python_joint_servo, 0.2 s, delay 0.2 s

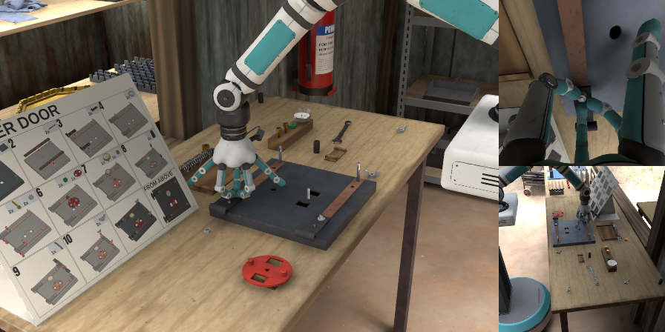R joints -14 53 86 0 41 -106, 640 147 42, -1 0 -100, -50 87 0, 16, tips 0 -16 133, 108 -35 134, 10 13 133, -9 13 133, -112 -36 130. Torso joints 788. Base. Camera -25 1143 704, 48 -76 -44, -85 -52 -3
arm.servo_j([-0.245, 0.924, 1.509, 0.006, 0.713, -1.851])
arm.gripper.move(0.016)
arm.move_thumb(0.000, -0.016, 0.133)
arm.move_index(0.108, -0.035, 0.134)
arm.move_middle(0.010, 0.013, 0.133)
arm.move_ring(-0.009, 0.013, 0.133)
arm.move_little(-0.112, -0.036, 0.130)
torso.move(0.788)
base.move(0.000, 0.000, 0.000)

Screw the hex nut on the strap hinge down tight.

arm.servo_j([-0.243, 0.921, 1.516, 0.009, 0.701, -1.446])
arm.gripper.move(0.000)
arm.move_thumb(0.000, -0.013, 0.132)
arm.move_index(0.112, -0.037, 0.129)
arm.move_middle(0.004, 0.005, 0.132)
arm.move_ring(-0.005, 0.006, 0.132)
arm.move_little(-0.113, -0.037, 0.130)
